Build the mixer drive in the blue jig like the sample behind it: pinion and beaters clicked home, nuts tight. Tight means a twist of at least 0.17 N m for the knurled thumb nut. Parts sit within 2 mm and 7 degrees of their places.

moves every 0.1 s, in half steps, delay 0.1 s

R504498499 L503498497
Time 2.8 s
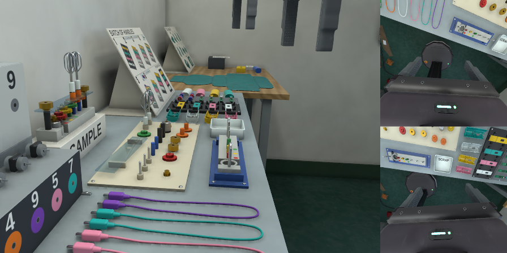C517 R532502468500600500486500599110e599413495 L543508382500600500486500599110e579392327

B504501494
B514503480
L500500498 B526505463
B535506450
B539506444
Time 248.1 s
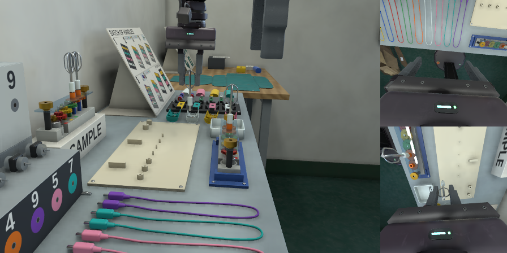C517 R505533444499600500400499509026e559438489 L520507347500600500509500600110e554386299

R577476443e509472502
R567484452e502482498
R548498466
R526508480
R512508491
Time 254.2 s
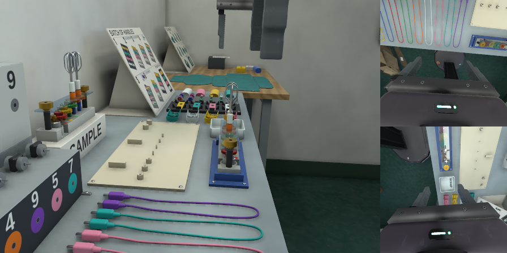C517 R528513445500600500400500510070e578429497 L520507347500600500509500600110e554386299

hold
hold
hold
hold
hold
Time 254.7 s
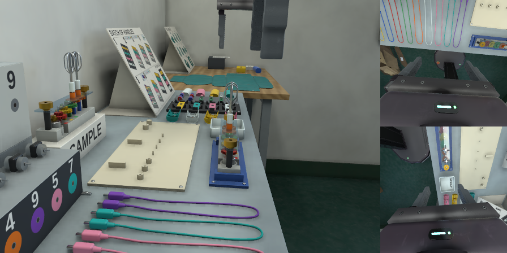C517 R528513445500600500400500510070e578429497 L520507347500600500509500600110e554386299

hold
hold
hold
hold
hold
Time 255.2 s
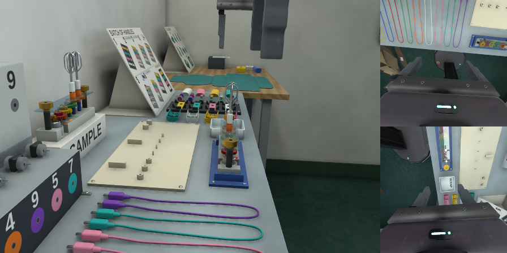C517 R528513445500600500400500510070e578429497 L520507347500600500509500600110e554386299

done
